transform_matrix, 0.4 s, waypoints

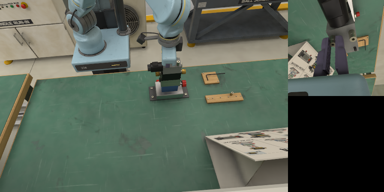R 435 376 215, 0 1 -100, -99 11 0, 9. Base. Camera 873 287 654, -56 -1 -83, 6 100 -5
matrix: -0.114 -0.993 0.000 0.435 -0.993 0.114 0.011 0.376 -0.011 0.001 -1.000 0.215; gripper: 0.009
base: 0.000 0.000 0.000

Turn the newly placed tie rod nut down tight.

matrix: -0.858 -0.514 0.002 0.437 -0.514 0.858 0.010 0.379 -0.007 0.008 -1.000 0.214; gripper: 0.000
